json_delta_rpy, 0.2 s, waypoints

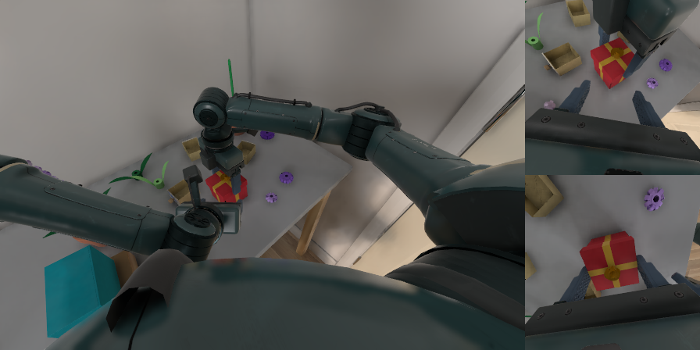R 464 -75 832, -4 2 -100, -93 -36 3, 78. L 382 -42 853, 66 -29 -69, -40 -91 -1, 75. Base. Camera 100 -29 1273, 60 -25 -76, -38 -92 0

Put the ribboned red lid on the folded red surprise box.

{"right": {"position": {"x": 0.6, "y": -0.8, "z": -2.6}, "rotation": {"roll": -0.2, "pitch": 0.2, "yaw": 0.0}, "grip": 0.68}, "left": {"position": {"x": 0.5, "y": -0.1, "z": -0.4}, "rotation": {"roll": 0.0, "pitch": 0.1, "yaw": 0.1}}, "base": {"forward": 0.1, "left": -0.2, "turn_left": 0.0}}
